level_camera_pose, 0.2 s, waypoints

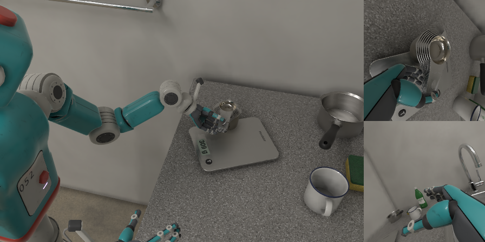R -43 519 309, 53 3 85, 83 -24 -51, 63, tips 10 -8 81, 14 69 82, 3 70 83, -8 70 80, -19 69 68. L 110 675 706, 90 10 -43, -8 -91 -40, 28, tips 10 -13 82, 14 -50 83, 3 -51 83, -8 -51 80, -19 -52 73. Camera 752, 0 69 73, 100 0 0
R489630327553503585583476449063t500500500i500500500m500500500r500500500l500500500 L527669427590510457492409460028t500500500i500500500m500500500r500500500l500500500

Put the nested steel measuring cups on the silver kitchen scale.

L528669426590510457492409460026t500501500i500501500m500501500
